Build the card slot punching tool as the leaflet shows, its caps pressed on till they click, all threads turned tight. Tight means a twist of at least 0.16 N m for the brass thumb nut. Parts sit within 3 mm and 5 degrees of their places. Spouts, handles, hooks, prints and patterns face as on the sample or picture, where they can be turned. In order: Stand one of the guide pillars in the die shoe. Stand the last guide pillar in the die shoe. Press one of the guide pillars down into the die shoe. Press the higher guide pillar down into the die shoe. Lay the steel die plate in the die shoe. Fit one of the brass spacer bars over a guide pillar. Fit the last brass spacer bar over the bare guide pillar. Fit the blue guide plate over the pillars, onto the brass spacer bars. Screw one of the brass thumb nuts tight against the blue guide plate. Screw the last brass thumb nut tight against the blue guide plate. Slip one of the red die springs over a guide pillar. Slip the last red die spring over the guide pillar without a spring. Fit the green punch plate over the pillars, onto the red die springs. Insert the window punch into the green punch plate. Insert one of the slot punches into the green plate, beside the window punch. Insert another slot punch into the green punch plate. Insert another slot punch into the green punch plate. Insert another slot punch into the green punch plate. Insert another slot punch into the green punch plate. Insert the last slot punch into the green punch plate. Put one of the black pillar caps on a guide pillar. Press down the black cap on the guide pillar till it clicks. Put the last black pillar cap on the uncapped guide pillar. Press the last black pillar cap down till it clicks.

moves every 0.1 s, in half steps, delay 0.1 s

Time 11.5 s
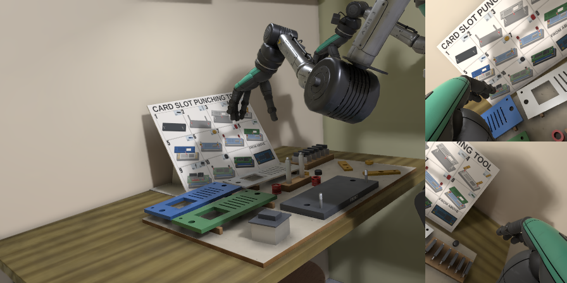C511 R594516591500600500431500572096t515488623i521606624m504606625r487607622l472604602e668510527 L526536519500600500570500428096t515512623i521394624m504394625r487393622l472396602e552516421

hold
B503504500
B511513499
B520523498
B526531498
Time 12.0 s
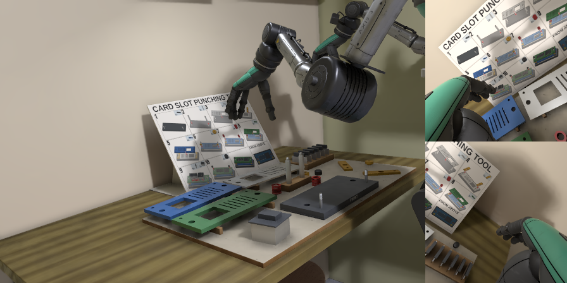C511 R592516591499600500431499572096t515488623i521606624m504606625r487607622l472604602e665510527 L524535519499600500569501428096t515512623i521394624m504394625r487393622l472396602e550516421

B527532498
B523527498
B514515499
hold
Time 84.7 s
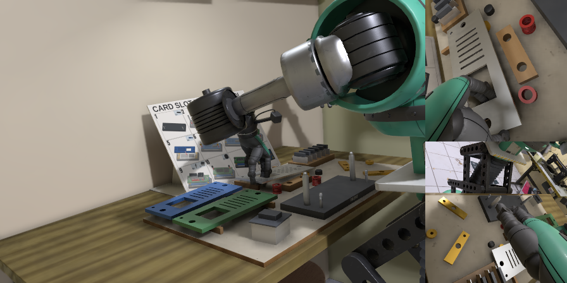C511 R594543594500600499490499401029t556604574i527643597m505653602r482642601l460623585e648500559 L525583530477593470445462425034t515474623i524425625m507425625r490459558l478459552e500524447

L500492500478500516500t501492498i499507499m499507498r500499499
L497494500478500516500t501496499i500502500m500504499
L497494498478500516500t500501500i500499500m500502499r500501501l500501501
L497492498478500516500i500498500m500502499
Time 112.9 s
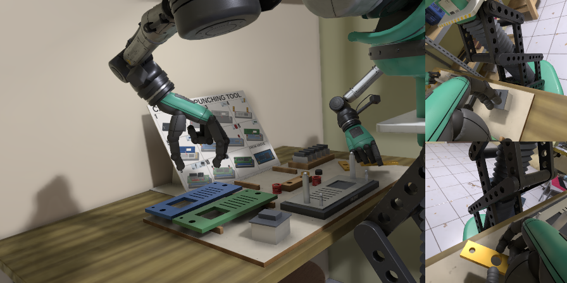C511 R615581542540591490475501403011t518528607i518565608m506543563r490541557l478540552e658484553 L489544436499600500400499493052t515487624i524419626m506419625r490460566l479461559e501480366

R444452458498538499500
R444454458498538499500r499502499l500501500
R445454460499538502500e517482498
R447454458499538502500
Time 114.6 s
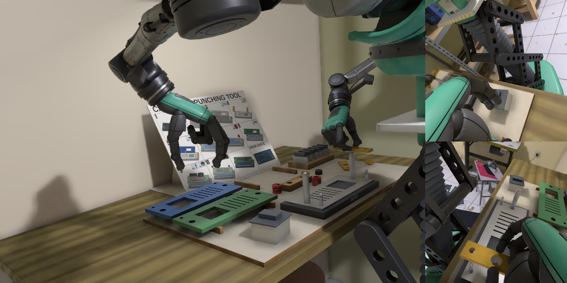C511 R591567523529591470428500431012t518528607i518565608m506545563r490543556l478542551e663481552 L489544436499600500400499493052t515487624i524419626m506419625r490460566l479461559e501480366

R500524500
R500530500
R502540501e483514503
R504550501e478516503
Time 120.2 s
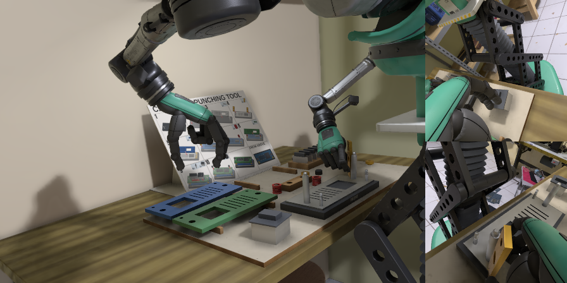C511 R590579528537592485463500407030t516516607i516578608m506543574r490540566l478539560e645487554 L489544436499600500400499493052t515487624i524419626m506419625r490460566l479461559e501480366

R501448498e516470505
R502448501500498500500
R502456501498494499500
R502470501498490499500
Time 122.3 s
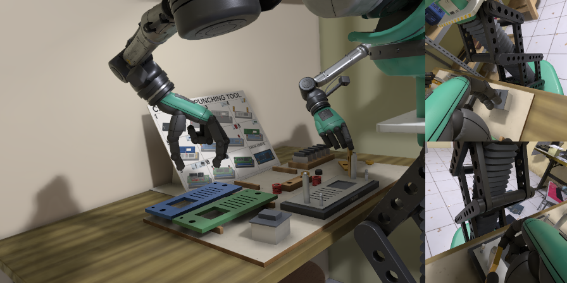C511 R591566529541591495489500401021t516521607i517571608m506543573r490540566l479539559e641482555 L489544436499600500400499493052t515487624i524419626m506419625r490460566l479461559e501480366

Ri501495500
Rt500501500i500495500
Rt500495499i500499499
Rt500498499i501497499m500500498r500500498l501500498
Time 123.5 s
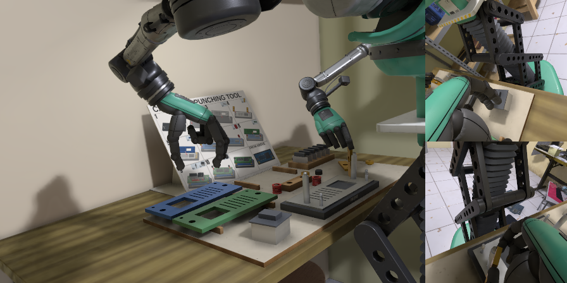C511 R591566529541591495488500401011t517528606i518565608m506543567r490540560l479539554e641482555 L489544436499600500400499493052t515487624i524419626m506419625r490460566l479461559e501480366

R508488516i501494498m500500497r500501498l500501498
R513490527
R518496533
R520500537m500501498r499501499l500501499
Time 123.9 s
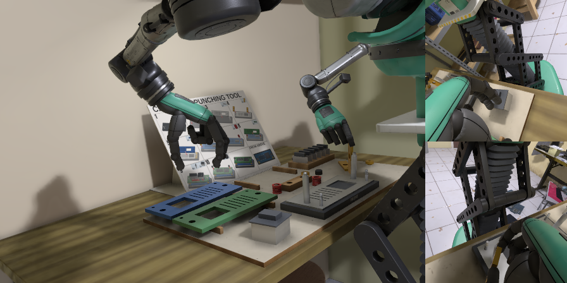C511 R593565533541591495488500401011t517528607i518565608m506543564r490541557l479540552e643480555 L489544436499600500400499493052t515487624i524419626m506419625r490460566l479461559e501480366

R520502537
R518506536
R515512531m500501500r500501499l500501499
R510518517501498498500
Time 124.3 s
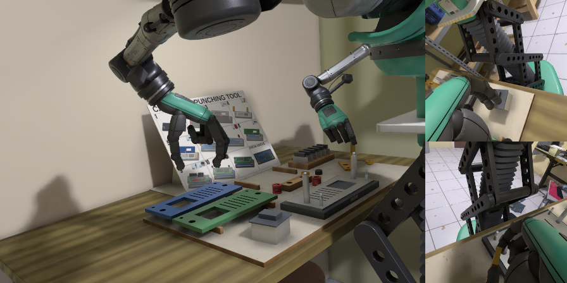C511 R597566541541591495488500401012t517528607i518565608m506544563r490542557l478541551e645481555 L489544436499600500400499493052t515487624i524419626m506419625r490460566l479461559e501480366

R504520505
R500514500
hold
hold
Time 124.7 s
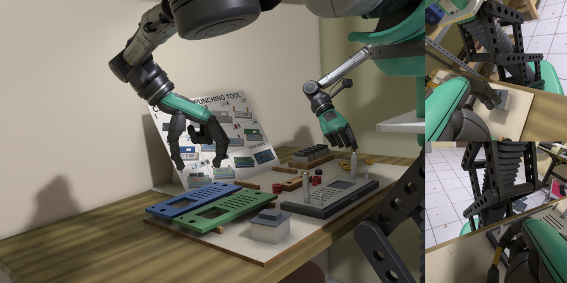C511 R598570543542591495489500401012t517528607i518565608m506545563r490542556l478542551e644483554 L489544436499600500400499493052t515487624i524419626m506419625r490460566l479461559e501480366

hold
R500504500
R500508500
R500508497500502500500
R501506498
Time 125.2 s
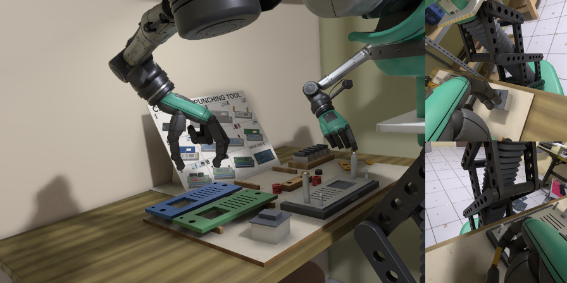C511 R598571543542591496489500401012t517528607i518565608m506545563r490542556l478542551e644483554 L489544436499600500400499493052t515487624i524419626m506419625r490460566l479461559e501480366

R503506500
R507504500
R511502498
R517502498e509490502
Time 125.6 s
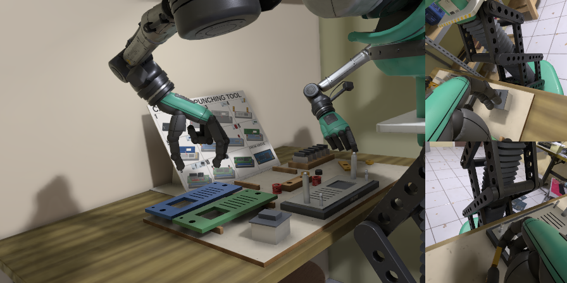C511 R599572542542591495488500401012t517528606i518565608m506545563r490542556l478542551e645484554 L489544436499600500400499493052t515487624i524419626m506419625r490460566l479461559e501480366

R521502498e514492501
R526504499e521498498
R531506498e521500498
R531510498
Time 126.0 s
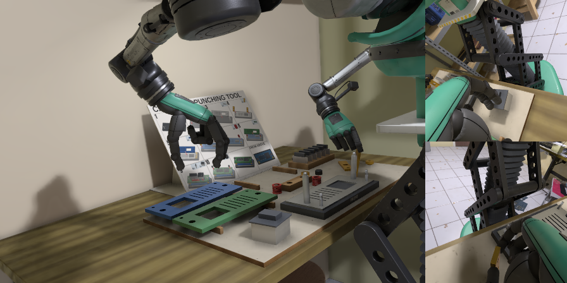C511 R603572542542591495488500401012t517528607i518565608m506545563r490542556l478542551e649482554 L489544436499600500400499493052t515487624i524419626m506419625r490460566l479461559e501479366

R531512498
R534516498
R534520498
R531522498
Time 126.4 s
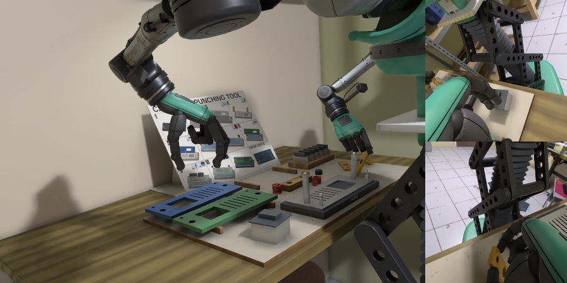C511 R609575542542591495488500401012t518528607i518565608m506545563r490542556l478542551e653483554 L489544436499600500400499493052t515487624i524419626m506419625r490460566l479461559e501480366

R530524497
R528528499
R526532499
R523532499
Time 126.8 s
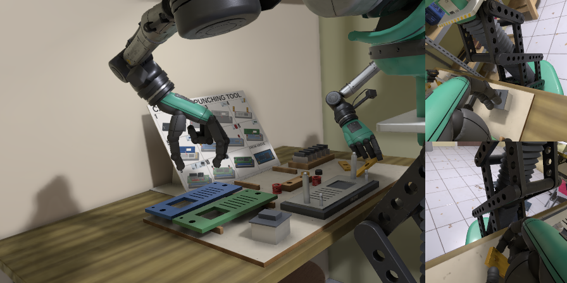C511 R616580541542591495488500401012t517528607i518565608m506545563r490542556l478542551e656485553 L489544436499600500400499493052t515487624i524419626m506419625r490460566l479461559e501480366

R518532499
R514532498
R511530498
R507526500
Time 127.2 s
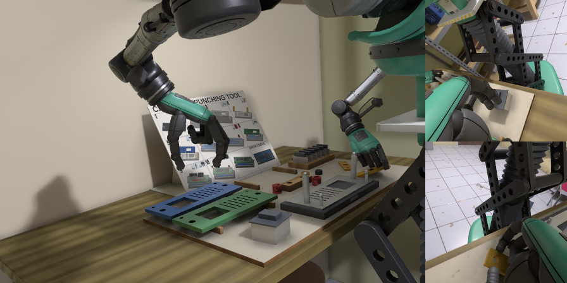C511 R620588541542591495488500401012t517528607i518565608m506545563r490542556l478542551e656488552 L489544436499600500400499493052t515487624i524419626m506419625r490460566l479461559e501480366

R503520500
R503514500
R501508498
R500504500
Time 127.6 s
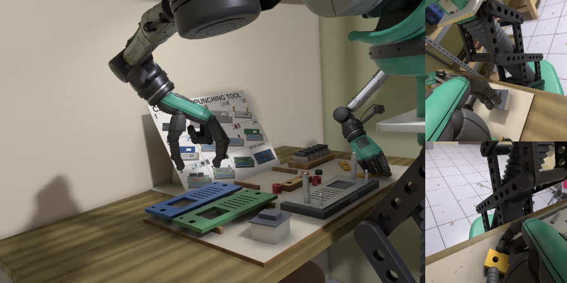C511 R621592541542591495488500401012t517528607i518565608m506545563r490542556l478542551e655490552 L489544436499600500400499493052t515487624i524419626m506419625r490460566l479461559e501480366

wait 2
Rt500502499i501496498r500501500
Rt500501500i500498500r500501500
Rt500499500i500501500r500499500
Rt500498500r500499500
Rt500498500i500502500
Rt500497500i500503500
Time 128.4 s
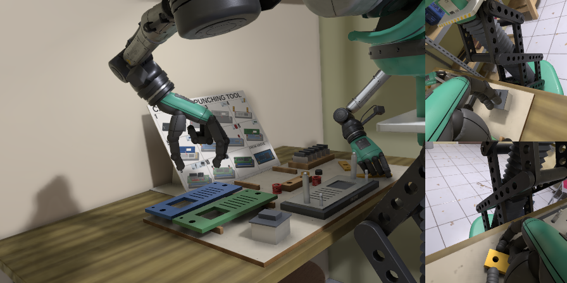C511 R621593541542591495488500401014t517526607i518566608m506545563r490542556l478542551e654490552 L489544436499600500400499493052t515487624i524419626m506419625r490460566l479461559e501480366

Rt499496501i499504500
Rt499497500i499504500
Rt499498500
hold
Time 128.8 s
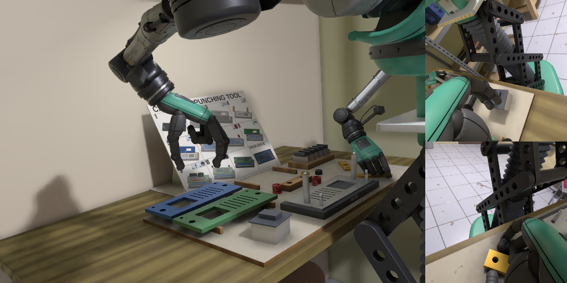C511 R621592541542591495488500401020t517523607i517570608m506545563r490542556l478542551e654490552 L489544436499600500400499493052t515487624i524419626m506419625r490460566l479461559e501480366

R500498500t499496499i499505499m500499502r500500502l500499501
R496490499t499495499m500499506r500497503l500499503
R487480500t500498500r500499506l501498506
R474482501i500499500m500500506r500499504l501499504
R463490503t500501500m500500506r500500503
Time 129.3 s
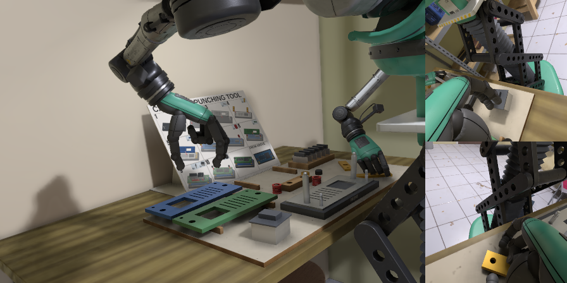C511 R620590541542591495488500401026t516519606i516575607m506544568r490540559l478540554e655490552 L489544436499600500400499493052t515487624i524419626m506419625r490460566l479461559e501480366

R462496501t500501500r500500502l500500502
R469498502r500500502
Rr500500502
R494500501r500500502l500500502
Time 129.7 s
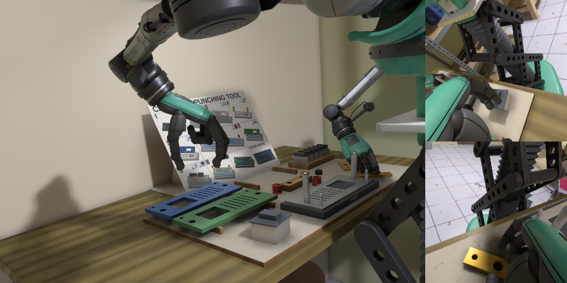C511 R612589542542591495488500401024t516520606i516573607m506544574r490540563l478540557e649491553 L489544436499600500400499493052t515487624i524419626m506419625r490460566l479461559e501480366

R500500500r500500502
Rr500500502
R500500500500498500500t500501500l501499501
R499506502500496500500i500499500
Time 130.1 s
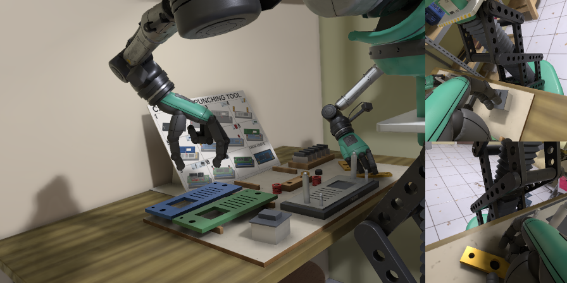C511 R612589542542591495488500401023t516520606i516573607m506544574r490540566l478540559e649491553 L489544436499600500400499493052t515487624i524419626m506419625r490460566l479461559e501480366

R500512503500496500500
R502516501
R500516500
hold
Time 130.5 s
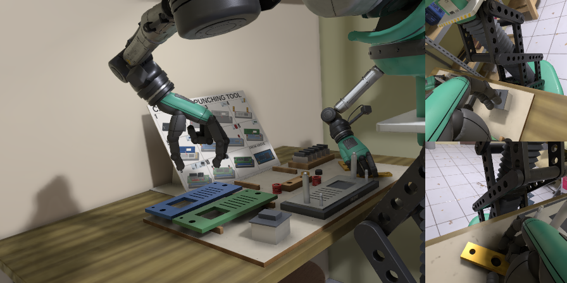C511 R612592542542591496490500400022t516521606i517572607m506544574r490540566l479539560e648492552 L489544436499600500400499493052t515487624i524419626m506419625r490460566l479461559e501480366

R500502500
Rt500502500i500498500
Rt501508500i501492500
Rt500504500i500499500
Rt500503499i500497499m500500499r500500498l500500499
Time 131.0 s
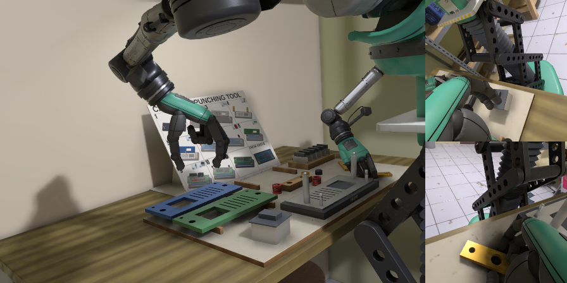C511 R612593542542591496490500400018t517523606i517570607m506544574r490540566l479539560e647493552 L489544436499600500400499493052t515487624i524419626m506419625r490460566l479461559e501480366

Rt500505498i501495498m500500497r500500497l500500497
Rt501508497i502491497r500500497l501500497
Rt501507498i501493498m500500497r500500497
Rt501508498i501492498m500500497r500500497l501501497
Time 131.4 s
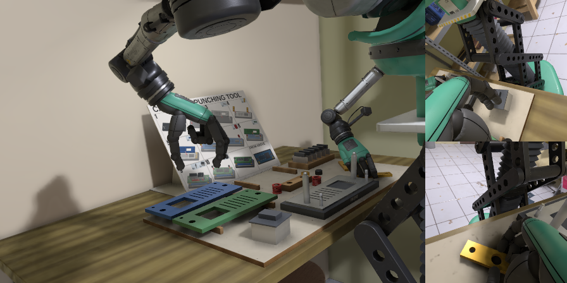C511 R612593542542591496490500400012t517528605i518566606m506544571r490540564l479539557e647493552 L489544436499600500400499493052t515487624i524419626m506419625r490460566l479461559e501480366

R500500500500498500500m500500497r500500497
Rt500509497i501491497m500500497r500500497l500500498
Rm500500497r500500497l500500498
Rm500500497l500500498
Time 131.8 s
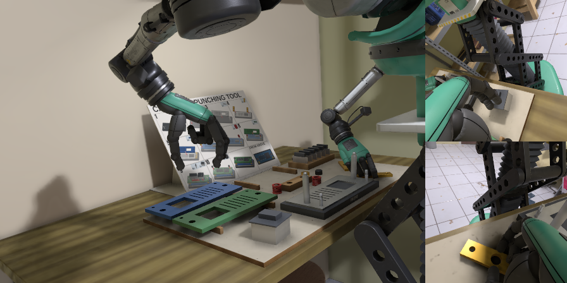C511 R612592542542591497491500400011t518529606i517566607m506544567r490540560l479539554e647493552 L489544436499600500400499493052t515487624i524419626m506419625r490460566l479461559e501480366

hold
R500498500m500501497r500501499l500501499
R500486500
R498466499500502500500
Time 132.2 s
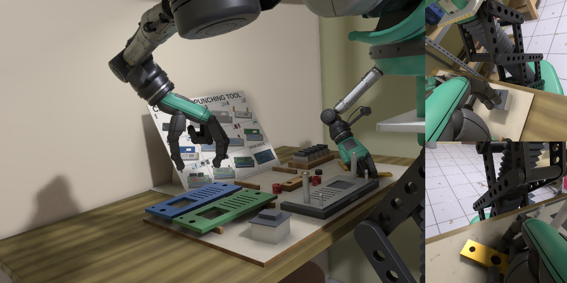C511 R612592542542591497491500400011t517529606i517566608m506544564r491540558l479540552e647493552 L489544436499600500400499493052t515487624i524419626m506419625r490460566l479461559e501480366

R492438494500508500500t501509496r499501499l500501499
R485420486500516500500
R474422478500526500500
R466434472500534500500r500502499
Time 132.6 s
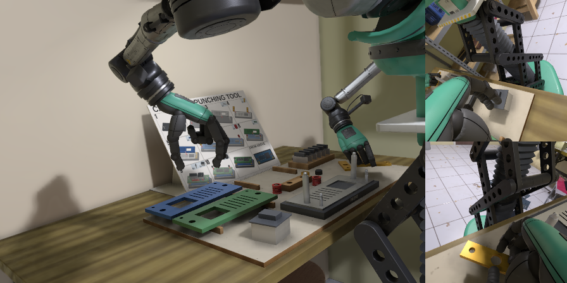C511 R610581541541591494485501401012t517529607i517566608m506545563r490541557l478541551e653487553 L489544436499600500400499493052t515487624i524419626m506419625r490460566l479461559e501480366

R464448471498536499500e523478499
R465456469498536499500
R465460469498536499500
R465460469499536502500
